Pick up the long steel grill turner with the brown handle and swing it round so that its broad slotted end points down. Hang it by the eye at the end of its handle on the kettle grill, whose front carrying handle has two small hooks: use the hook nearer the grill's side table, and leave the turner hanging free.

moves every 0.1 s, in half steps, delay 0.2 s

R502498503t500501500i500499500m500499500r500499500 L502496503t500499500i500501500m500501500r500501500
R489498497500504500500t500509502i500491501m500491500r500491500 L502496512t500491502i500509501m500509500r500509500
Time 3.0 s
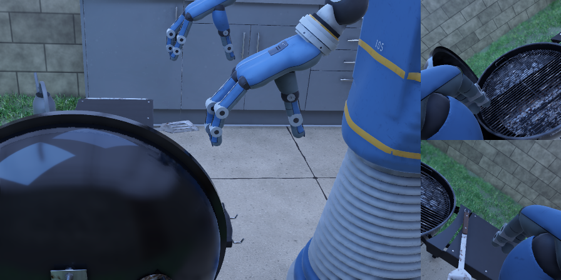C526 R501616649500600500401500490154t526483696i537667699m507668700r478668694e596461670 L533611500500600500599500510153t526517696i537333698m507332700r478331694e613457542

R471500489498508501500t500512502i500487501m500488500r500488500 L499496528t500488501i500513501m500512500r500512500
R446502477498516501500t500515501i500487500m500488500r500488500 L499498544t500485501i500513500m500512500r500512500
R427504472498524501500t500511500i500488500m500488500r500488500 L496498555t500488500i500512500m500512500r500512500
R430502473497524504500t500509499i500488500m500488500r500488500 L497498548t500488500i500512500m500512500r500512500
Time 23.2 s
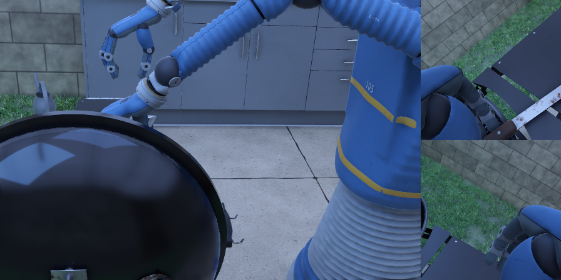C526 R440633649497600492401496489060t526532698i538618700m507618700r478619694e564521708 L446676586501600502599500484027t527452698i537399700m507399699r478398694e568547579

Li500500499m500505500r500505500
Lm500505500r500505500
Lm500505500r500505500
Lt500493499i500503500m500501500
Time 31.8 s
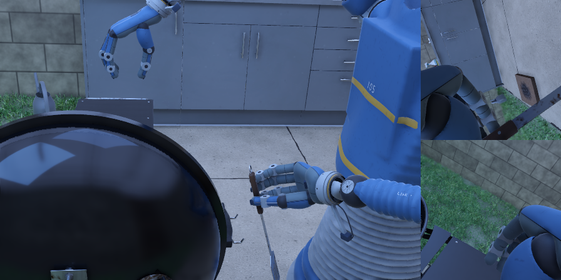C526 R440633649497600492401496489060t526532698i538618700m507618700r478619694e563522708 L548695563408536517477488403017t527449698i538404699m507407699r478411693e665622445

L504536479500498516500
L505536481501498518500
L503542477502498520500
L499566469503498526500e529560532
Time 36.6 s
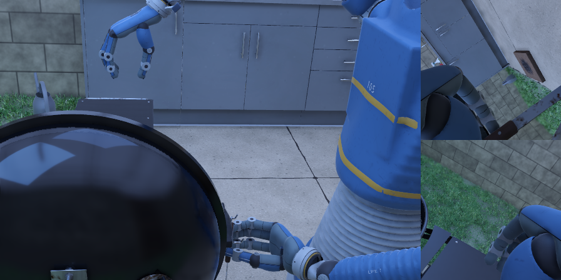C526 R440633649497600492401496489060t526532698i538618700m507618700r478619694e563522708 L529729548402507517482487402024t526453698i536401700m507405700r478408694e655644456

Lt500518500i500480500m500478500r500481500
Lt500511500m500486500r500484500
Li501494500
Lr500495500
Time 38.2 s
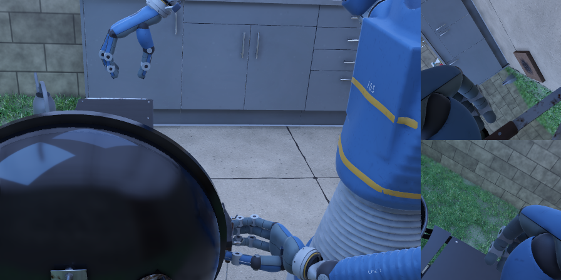C526 R440633649497600492401496489060t526532698i538618700m507618700r478619694e563522708 L529729548402507517482487402070t526474698i537377700m506378700r478377694e655644456

L555490492e514474483
L572486490e526470481
L584484487e538468479
L587482488e541468479
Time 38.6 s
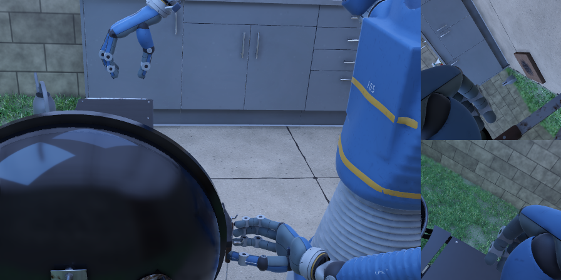C526 R440633649497600492401496489060t526532698i538618700m507618700r478619694e563522708 L535728547402507517483487402070t526474698i537377700m506378700r478377694e657641454

L580482487e539470483
L566484491
L551486492
L532492496
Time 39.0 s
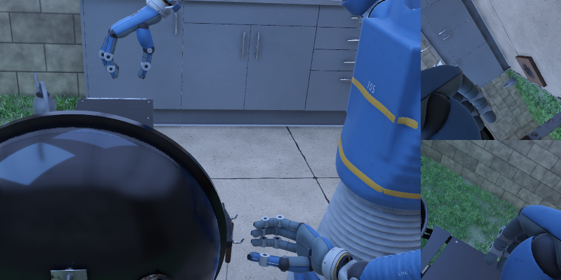C526 R440633649497600492401496489060t526532698i538618700m507618700r478619694e563522708 L549726544402508517483487402070t526474698i537377700m507378700r478377694e665635450

hold
hold
hold
hold
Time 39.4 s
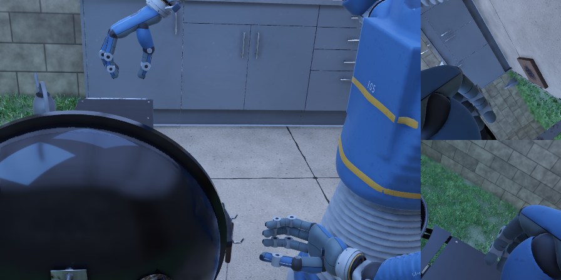C526 R440633649497600492401496489060t526532698i538618700m507618700r478619694e563522708 L556725543402507517482487402070t526474698i537377700m507378700r478377694e668631449

L501496502
hold
hold
hold
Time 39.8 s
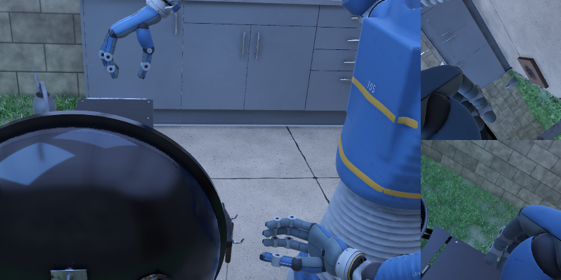C526 R440633649497600492401496489060t526532698i538618700m507618700r478619694e563522708 L556725543402507517482487402070t526474698i537377700m507378700r478377694e668631449

hold
hold
hold
hold
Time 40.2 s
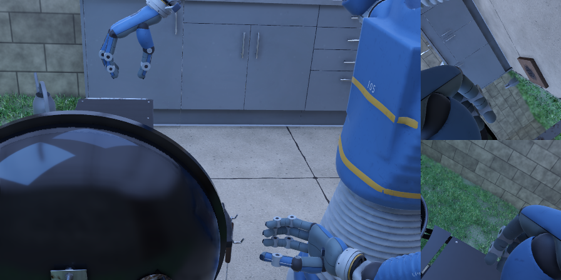C526 R440633649497600492401496489060t526532698i538618700m507618700r478619694e563522708 L556725543402507517482487402070t526474698i537377700m507378700r478377694e668631449

done
